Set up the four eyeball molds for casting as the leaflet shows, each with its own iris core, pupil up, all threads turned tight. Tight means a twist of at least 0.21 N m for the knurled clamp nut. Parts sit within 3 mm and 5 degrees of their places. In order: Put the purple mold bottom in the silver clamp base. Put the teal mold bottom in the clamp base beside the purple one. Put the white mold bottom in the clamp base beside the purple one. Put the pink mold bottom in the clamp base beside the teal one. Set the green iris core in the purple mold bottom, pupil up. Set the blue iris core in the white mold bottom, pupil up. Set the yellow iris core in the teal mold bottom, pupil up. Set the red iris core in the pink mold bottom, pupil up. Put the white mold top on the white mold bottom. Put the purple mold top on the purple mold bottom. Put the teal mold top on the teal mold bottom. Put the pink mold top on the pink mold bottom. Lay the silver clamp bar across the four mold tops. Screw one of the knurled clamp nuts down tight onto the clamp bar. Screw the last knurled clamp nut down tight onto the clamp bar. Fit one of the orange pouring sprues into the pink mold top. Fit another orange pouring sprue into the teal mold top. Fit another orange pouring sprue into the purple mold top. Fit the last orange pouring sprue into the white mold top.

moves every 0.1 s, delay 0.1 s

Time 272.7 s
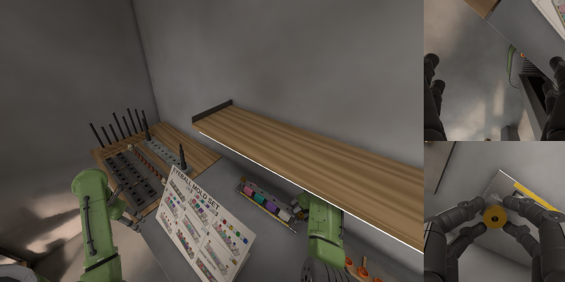C536 R604662333500600500400500495020t518482647i518518646m482518647r482482646e571612264 L416649316500600500600500494126t518574647i518426647m482426647r482574647e451614253

R500499499500446500500e500498499
R500500499501446500500
R499500499501446500500e500502500
R499499499500446500500
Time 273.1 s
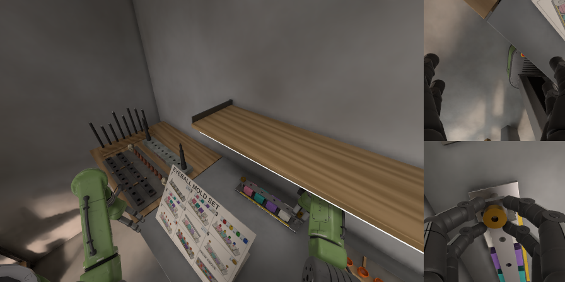C536 R604662333500600500425500433020t518482647i518518646m482518647r482482646e570611264 L416649316500600500600500494126t518574647i518426647m482426647r482574647e451614253

R500499499500446500500e500501501
R500499499500446500500e500503501
R500500499500446500500
R500499499500446500500e500499500
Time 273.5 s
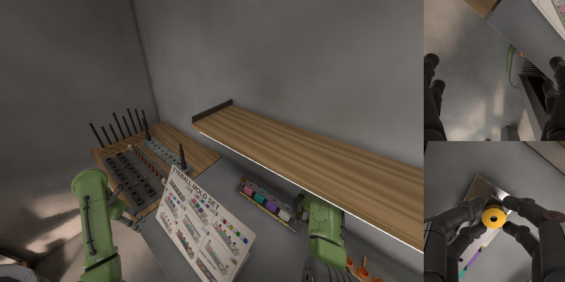C536 R604662333500600500494500400020t518482647i518518646m482518647r482482646e571612264 L416649316500600500600500494126t518574647i518426647m482426647r482574647e451614253

R500499499500446500500
R500499499501446500500e500502500
R499500499501446500500
R500500498500451500500t500505500i500496500m500495500r500504500e500503500
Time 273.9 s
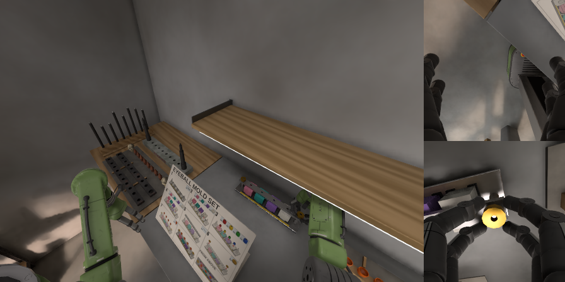C536 R604662333500600500566500425020t518482647i518518646m482518647r482482646e571611264 L416649316500600500600500494126t518574647i518426647m482426647r482574647e451614253

R500499499500459500500
R500499499500472500500t500506500i500496500m500495500r500504500
Rt500504500i500495500m500495500r500504500
Rt500501500r500504500
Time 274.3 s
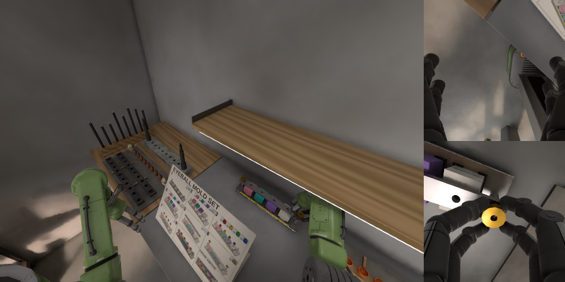C536 R604662332500600500594500467011t518487647i518514646m482513647r482486646e570611264 L416649316500600500600500494126t518574647i518426647m482426647r482574647e451614253

Rt500504498i500495498m500494498r500505498
R500499499500508500500t500508496i500490495m500490495r500509496
R500499499500521500500t500506497i500493496m500493496r500506497
R500499499500536500500t500506497i500493497r500505498
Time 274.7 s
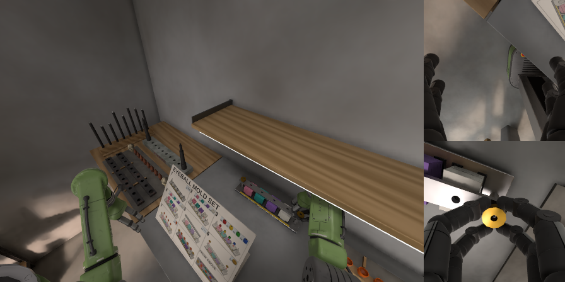C536 R604662332500600500589500455004t519490646i518510645m482508645r482491645e570612264 L416649316500600500600500494126t518574647i518426647m482426647r482574647e451614253

R500499499500548500500t500507497i500492497m500492497r500507497
R500498499500554499500t500509496i500490496m500490495r500509496
R500498499500556499500t500510496i500488495m500487494r500511495
R500498499501557500500t499511495i500487494m500486493r500513494
